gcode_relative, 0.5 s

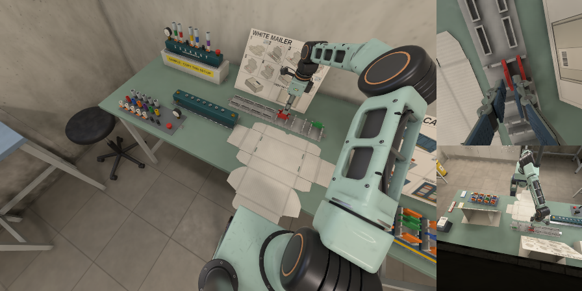R 649 153 79, -1 -1 -100, 100 -3 -1, 15. Base. Camera -21 167 703, 45 25 -86, 48 -88 0

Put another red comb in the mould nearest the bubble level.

G91 G1 X-2.2 Y2.0 Z-10.9 A0.0 B0.0 C0.3 S15.0
